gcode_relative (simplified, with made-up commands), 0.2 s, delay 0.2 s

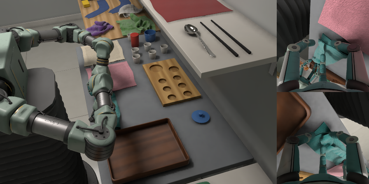R 393 -92 35, -4 10 -99, -31 94 11, 48, tips 0 -32 147, 28 16 147, -27 16 146. L 391 110 38, -31 -39 -86, 54 68 -50, 50, tips 0 33 147, 28 -16 147, -29 -17 147. Base. Camera 374 -932 899, 16 74 -65, 96 -26 -6

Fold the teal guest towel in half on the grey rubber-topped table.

T1 G91 G1 X1.7 Y0.8 Z2.0 A1.9 B1.3 C4.9 S50.8
T2 G91 G1 X-1.0 Y-2.3 Z1.2 A-0.1 B0.0 C-5.0 S49.8
